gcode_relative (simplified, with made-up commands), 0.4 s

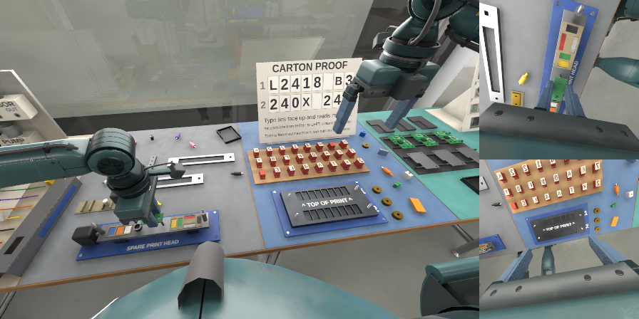R 399 -319 1075, 0 0 -100, 0 -100 0, 110. L 357 161 887, 0 1 -100, -100 0 0, 23. Base. Head -8 45. Camera 110 -11 1300, 70 -10 -71, -14 -99 0

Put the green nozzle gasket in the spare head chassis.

T2 G91 G1 X0.1 Y-0.1 Z-6.4 A-0.4 B0.5 C0.5 S17.6
